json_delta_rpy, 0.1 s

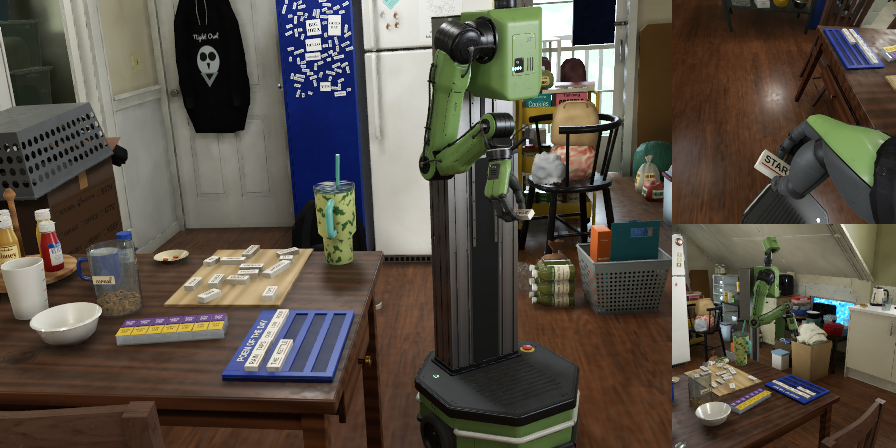R 324 -169 144, 6 51 -86, 33 -82 -46, 21, tips 15 28 124, 24 65 125, 6 65 125, -10 43 56. Base. Camera 1739 -1265 653, -88 37 -28, 41 91 -7

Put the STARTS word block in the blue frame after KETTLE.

{"arm": {"grip": 0.07}, "base": {"forward": 8.9, "left": -0.1, "turn_left": -1.0}}
